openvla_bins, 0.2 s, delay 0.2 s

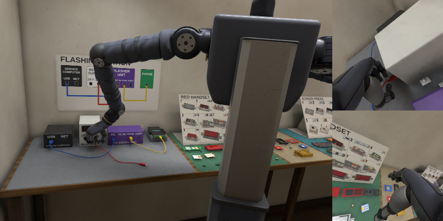R 479 -69 1231, -9 96 27, 18 -25 95, 96, tips 15 -12 123, 21 106 124, 4 106 125, -13 107 122, -28 104 102. L -357 170 1179, -9 94 32, 95 -1 31, 8, tips 17 -30 107, 18 -63 108, 6 -44 74, -10 -40 66, -21 -39 60. Base. Camera 1341, 8 -96 -27

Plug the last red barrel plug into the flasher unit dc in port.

128 128 128 128 128 128 255 128 128 128 128 128 128 128 128 128 128 128 128 128 128 128 128 128 128 128 128 128 20 128 127 128 128 128 128 128 128 128 128 128 128 128 128 128 128 128 128
